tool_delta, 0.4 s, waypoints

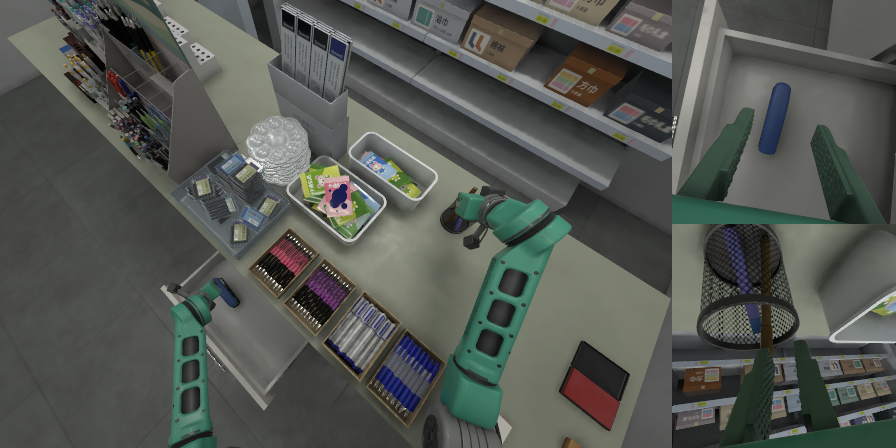R 334 545 295, 8 75 66, -99 0 13, 20. L -450 854 96, -35 87 35, 71 0 70, 56. Base. Camera 1057, 0 93 37, 100 0 0

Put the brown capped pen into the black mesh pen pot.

R495500484500500500540
